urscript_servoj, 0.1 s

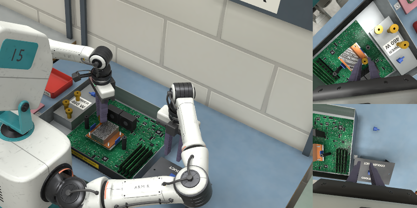R joints 123 59 -106 103 -70 99 -138, 428 -306 100, 0 0 -100, 3 -100 0, 34. L joints 103 14 -88 86 -77 95 -136, 453 16 56, 0 0 -100, 48 88 0, 23. Torso joints 218. Base. Camera -529 -819 1265, 64 40 -66, 58 -81 7
servoj([2.1552, 1.0260, -1.8422, 1.7953, -1.2255, 1.7305, -2.4139]) # right
rq_move(187) # right
servoj([1.8034, 0.2456, -1.5438, 1.5068, -1.3508, 1.6623, -2.3715]) # left
rq_move(209) # left
set_torso([0.218])
set_base([0.000, 0.000, 0.0000])

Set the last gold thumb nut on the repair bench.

servoj([1.8232, 0.2453, -1.5659, 1.5075, -1.3331, 1.6471, -1.9203]) # left
rq_move(255) # left
set_base([0.000, 0.000, -0.0001])
